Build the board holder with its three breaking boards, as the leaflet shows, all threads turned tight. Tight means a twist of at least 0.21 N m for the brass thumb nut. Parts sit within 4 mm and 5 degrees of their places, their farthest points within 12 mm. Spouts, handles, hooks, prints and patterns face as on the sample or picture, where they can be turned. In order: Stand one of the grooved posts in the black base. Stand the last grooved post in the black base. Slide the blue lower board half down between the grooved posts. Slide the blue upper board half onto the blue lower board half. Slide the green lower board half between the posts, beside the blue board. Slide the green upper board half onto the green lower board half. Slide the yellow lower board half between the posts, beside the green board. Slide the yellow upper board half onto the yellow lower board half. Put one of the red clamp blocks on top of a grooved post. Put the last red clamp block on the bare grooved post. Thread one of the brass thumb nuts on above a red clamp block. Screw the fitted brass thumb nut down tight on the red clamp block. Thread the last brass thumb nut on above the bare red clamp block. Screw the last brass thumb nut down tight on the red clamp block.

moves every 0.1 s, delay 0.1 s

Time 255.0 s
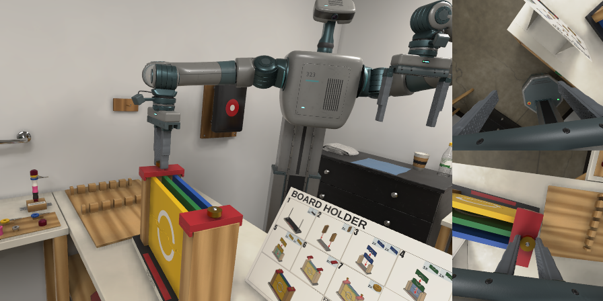C515 R451573457500600500439500580031e429504540 L620521438500600500400500508128e703467451

R502499501500559500500
R502499501500550500500
R502499501500541500500
R501499501500533500500
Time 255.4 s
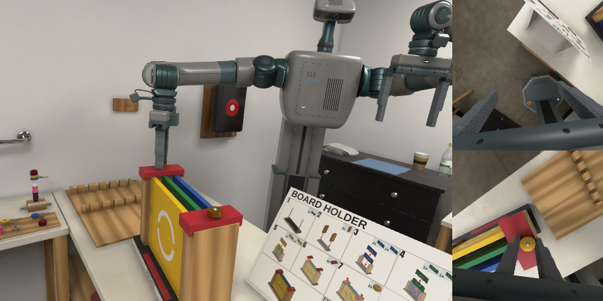C515 R451573457500600500505500600031e429504540 L620520438500600500400500508128e703467451

R501499501500527500500
R501499501500519500500
hold
hold
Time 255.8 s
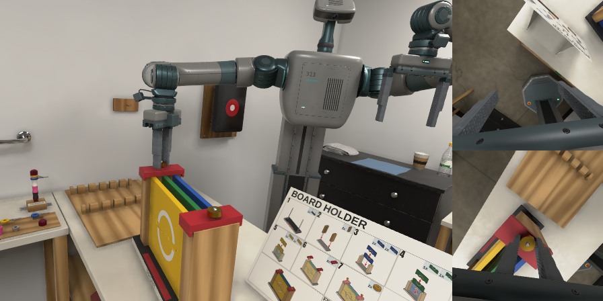C515 R451573457500600500541500591031e429504540 L620521438500600500400500508128e703467451

hold
hold
R501499501500506500500
R501499501500511500500
